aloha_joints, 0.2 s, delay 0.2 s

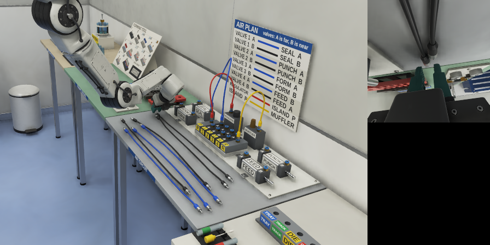R joints 6 30 -19 65 46 -71 117, 938 137 881, 25 63 -74, -93 37 0, 20. Torso joints 606. Base. Camera -377 -982 1615, 73 53 -42, 61 -79 5
[0.105, 0.515, -0.327, 1.143, 0.802, -1.247, 2.048, 0.21, 0.606, 0.000, 0.000, 0.000]

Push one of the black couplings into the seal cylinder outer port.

[0.112, 0.515, -0.321, 1.111, 0.810, -1.234, 2.015, 0.21, 0.606, 0.000, 0.000, 0.000]
